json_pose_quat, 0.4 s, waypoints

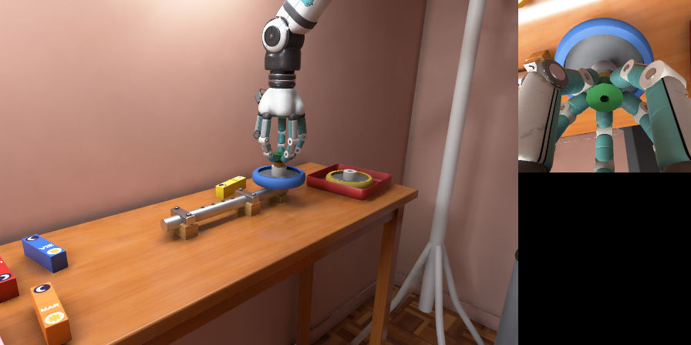R 700 0 114, 0 0 -100, -97 -25 0, 28, tips 0 -22 146, 21 -7 146, 14 18 146, -13 17 147, -22 -7 146. Camera 226 644 311, 61 -74 -29, -77 -64 1
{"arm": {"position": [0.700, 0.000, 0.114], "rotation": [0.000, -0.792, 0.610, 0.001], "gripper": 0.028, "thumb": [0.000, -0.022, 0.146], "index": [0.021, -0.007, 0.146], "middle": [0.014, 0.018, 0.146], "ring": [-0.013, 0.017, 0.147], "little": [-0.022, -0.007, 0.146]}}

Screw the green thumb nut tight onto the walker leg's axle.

{"arm": {"position": [0.700, 0.000, 0.115], "rotation": [0.000, -0.778, 0.628, 0.000], "gripper": 0.014, "thumb": [0.000, -0.019, 0.144], "index": [0.017, -0.006, 0.144], "middle": [0.010, 0.015, 0.144], "ring": [-0.010, 0.013, 0.145], "little": [-0.018, -0.006, 0.144]}}
